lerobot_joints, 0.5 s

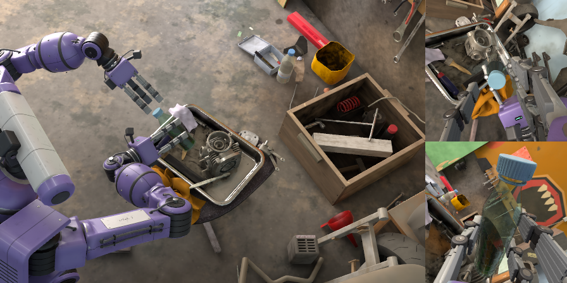R joints 117 36 -105 106 -24 -94 -111, 719 114 583, 98 20 -1, 14 -67 73, 46. L joints 53 72 11 117 91 -68 -139, 665 203 679, 43 -62 -65, -9 -75 66, 60. Torso joints 79. Camera 251 -699 2062, 32 41 -85, 86 -50 9
{"right_j1.pos": 117.1, "right_j2.pos": 36.1, "right_j3.pos": -104.7, "right_j4.pos": 106.4, "right_j5.pos": -23.9, "right_j6.pos": -93.8, "right_j7.pos": -111.3, "right_grip.pos": 36, "left_j1.pos": 53.3, "left_j2.pos": 72.3, "left_j3.pos": 11.2, "left_j4.pos": 116.5, "left_j5.pos": 91.4, "left_j6.pos": -68.1, "left_j7.pos": -138.9, "left_grip.pos": 47, "t1.pos": 78.6}

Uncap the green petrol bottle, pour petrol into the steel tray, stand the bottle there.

{"right_j1.pos": 117.1, "right_j2.pos": 36.1, "right_j3.pos": -104.8, "right_j4.pos": 106.4, "right_j5.pos": -24.0, "right_j6.pos": -93.9, "right_j7.pos": -111.3, "right_grip.pos": 29, "left_j1.pos": 57.9, "left_j2.pos": 70.0, "left_j3.pos": 4.2, "left_j4.pos": 114.7, "left_j5.pos": 87.4, "left_j6.pos": -65.9, "left_j7.pos": -138.3, "left_grip.pos": 47, "t1.pos": 78.6}
